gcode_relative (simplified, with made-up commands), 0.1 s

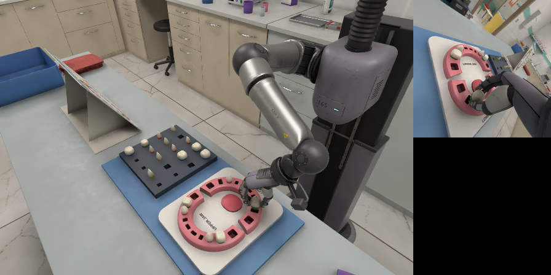R 495 43 82, 0 0 -100, 48 -88 0, 20, tips 12 23 104, 20 55 105, 5 56 105, -8 35 47. Base. Camera 837 300 645, -47 -61 -64, -76 64 -5

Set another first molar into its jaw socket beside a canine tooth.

G91 G1 X0.0 Y0.1 Z-1.4 A-0.7 B-1.8 C0.0 S5.0
